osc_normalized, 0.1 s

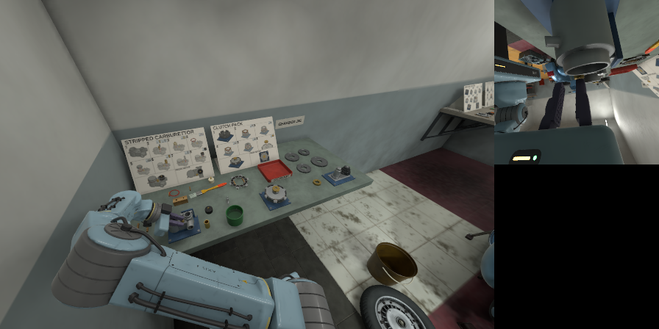R 490 247 898, -6 -71 -71, 100 -9 1, 19. Camera 19 151 1468, 74 -31 -60, -38 -92 0

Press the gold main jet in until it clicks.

[0.000, 0.000, 0.043, -0.008, -0.008, -0.002, 0.48]
